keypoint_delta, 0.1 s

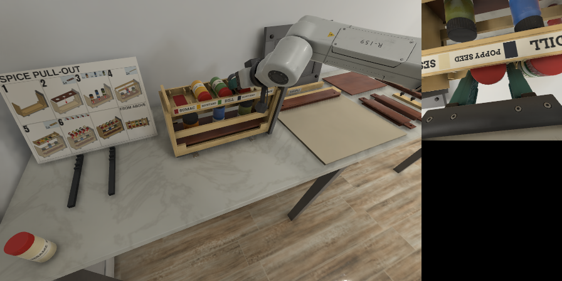R 97 283 540, -29 59 75, -93 0 -36, 50. Base. Head -20 46. Camera 502, 0 72 69, 100 0 0

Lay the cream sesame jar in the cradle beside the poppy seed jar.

R501490495500499501500499501 E500500
